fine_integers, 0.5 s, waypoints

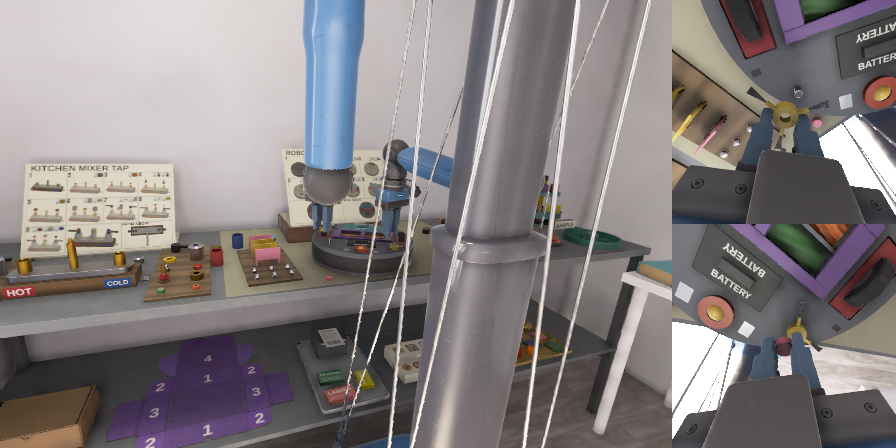R 321 -63 129, 1 0 -100, 37 -93 1, 18. L 399 123 129, 0 1 -100, -81 -58 0, 25. Base. Camera -550 422 422, 90 -33 -28, -33 -94 4
32130,-6289,12939,30791,5960,78,1786,39929,12254,12938,-27882,14370,28,2511,0,0,0

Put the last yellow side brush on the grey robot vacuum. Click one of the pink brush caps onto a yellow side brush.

32126,-6145,12954,30771,5956,72,810,39926,12396,12924,-27899,14378,13,2124,-420,-1776,-1
